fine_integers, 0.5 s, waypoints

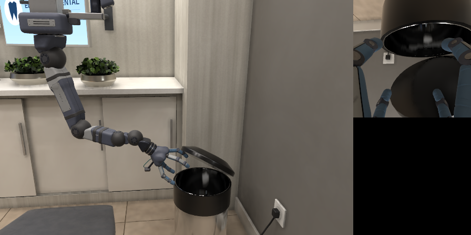R 551 -152 448, 79 -8 -61, 50 66 56, 130, tips 0 -73 147, 73 1 147, 0 73 147, -72 0 147. Base. Camera 405 -1254 1012, 11 95 -27, 99 -12 1
55064,-15206,44800,9646,20326,3769,13022,0,-7336,14659,7280,59,14651,21,7286,14674,-7238,1,14678,0,0,0

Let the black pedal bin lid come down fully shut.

50195,-17510,36749,9608,20365,3813,13107,0,-7263,14628,7370,58,14642,12,7312,14667,-7274,1,14671,4,-22,0
